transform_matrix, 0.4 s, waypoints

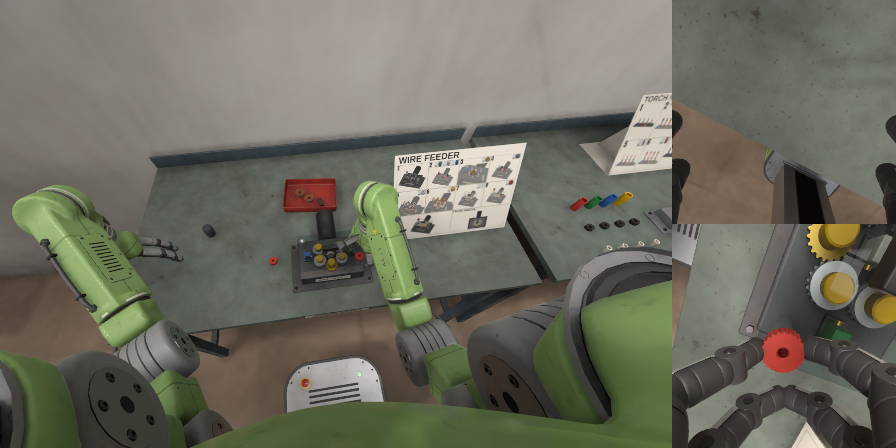R 424 -140 127, 0 0 -100, 92 40 0, 19, tips 18 -18 145, 18 17 146, -18 4 145, -18 -5 145. L 419 423 208, 0 0 -100, 49 -87 0, 126, tips 18 74 147, 18 -74 147, -18 -74 147, -18 74 147. Base. Head -8 58. Camera 102 -9 830, 52 -7 -85, -14 -99 0
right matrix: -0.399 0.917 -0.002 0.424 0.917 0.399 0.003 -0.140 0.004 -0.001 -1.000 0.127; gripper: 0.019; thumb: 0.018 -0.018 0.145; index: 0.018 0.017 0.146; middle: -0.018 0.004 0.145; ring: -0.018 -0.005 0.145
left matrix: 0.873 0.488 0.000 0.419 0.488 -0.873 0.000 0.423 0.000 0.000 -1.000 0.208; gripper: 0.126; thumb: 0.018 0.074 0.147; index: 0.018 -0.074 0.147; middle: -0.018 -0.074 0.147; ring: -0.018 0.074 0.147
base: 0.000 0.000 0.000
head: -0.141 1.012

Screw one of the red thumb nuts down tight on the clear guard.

right matrix: 0.079 0.997 -0.001 0.415 0.997 -0.079 0.003 -0.142 0.003 -0.001 -1.000 0.127; gripper: 0.004; thumb: 0.019 0.016 0.125; index: 0.018 -0.031 0.111; middle: -0.018 -0.039 0.107; ring: -0.018 0.039 0.108
left matrix: 0.874 0.485 0.000 0.419 0.485 -0.874 0.002 0.424 0.001 -0.001 -1.000 0.208
head: -0.143 1.009
